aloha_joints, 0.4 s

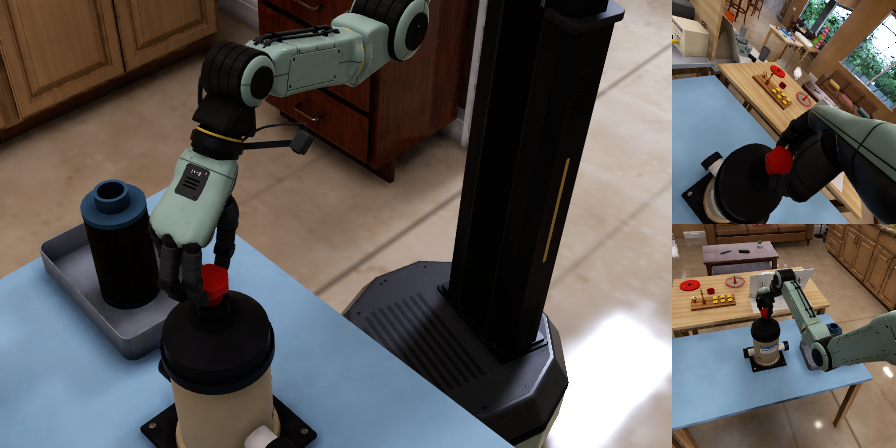R joints -26 28 82 4 -73 -6, 676 326 346, 0 0 -100, 85 53 0, 39, tips 18 26 148, 32 85 150, 7 84 149, -13 49 71. Torso joints 842. Camera 903 1094 1155, -35 -65 -67, -88 47 1
[-0.453, 0.492, 1.423, 0.067, -1.276, -0.102, 0.34, 0.018, 0.026, 0.148, 0.032, 0.085, 0.150, 0.007, 0.084, 0.149, -0.013, 0.049, 0.071, 0.842]

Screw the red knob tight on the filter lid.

[-0.573, 0.510, 1.394, -0.329, -1.352, 0.528, 0.22, 0.023, 0.049, 0.144, 0.029, 0.074, 0.147, 0.007, 0.075, 0.147, -0.013, 0.052, 0.067, 0.842]
